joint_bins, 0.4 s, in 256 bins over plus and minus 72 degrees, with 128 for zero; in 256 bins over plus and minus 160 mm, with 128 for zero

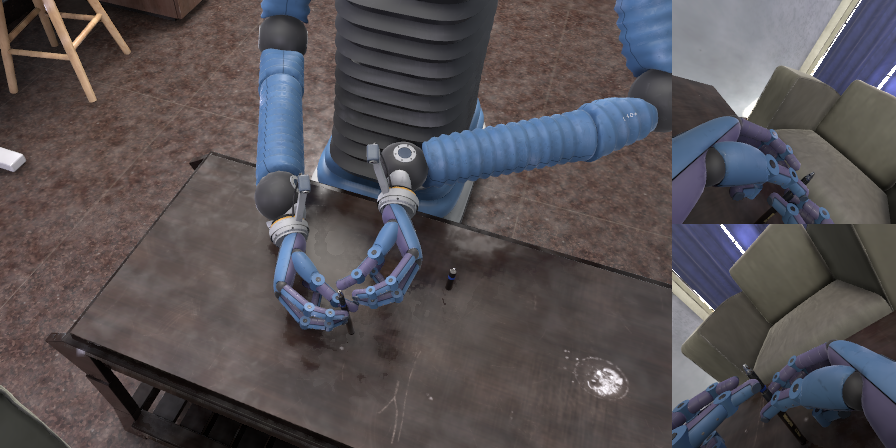R joints 23 3 -26 83 48 -19 51, 793 114 80, 26 95 -15, 95 -28 -11, 7, tips 15 30 145, 24 51 143, 6 52 142, -9 36 58. L joints 35 33 -60 103 137 68 -11, 779 122 127, 88 -41 -23, -43 -90 -3, 16, tips 15 -27 144, 23 -58 142, 6 -57 142, -9 -32 70. Torso joints 226. Camera 1203 262 807, -59 -23 -77, -37 93 0

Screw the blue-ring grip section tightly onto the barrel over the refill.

128 128 128 128 128 128 128 0 128 128 128 128 128 128 128 128 128 128 128 128 131 126 127 124 129 127 128 35 128 128 128 128 128 128 128 128 128 128 128 128 128
